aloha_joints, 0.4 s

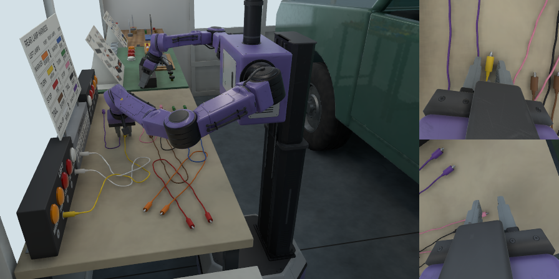R joints 103 96 80 133 -82 -93 83, 444 -386 106, 42 -12 -90, -29 -96 0, 32. L joints 72 22 100 84 -69 -78 -10, 529 -51 21, 1 -50 -87, -100 -1 0, 30. Torso joints 713. Base. Camera 423 1214 626, -16 -87 -46, -98 18 0
[1.265, 0.391, 1.752, 1.474, -1.206, -1.358, -0.179, 0.32, 1.800, 1.669, 1.400, 2.313, -1.433, -1.623, 1.454, 0.34, 0.713, 0.000, 0.000, 0.000]

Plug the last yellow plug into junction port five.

[1.262, 0.390, 1.749, 1.470, -1.208, -1.353, -0.185, 0.00, 1.770, 1.323, 1.343, 2.139, -1.482, -1.767, 2.039, 0.34, 0.713, 0.000, 0.000, -0.001]
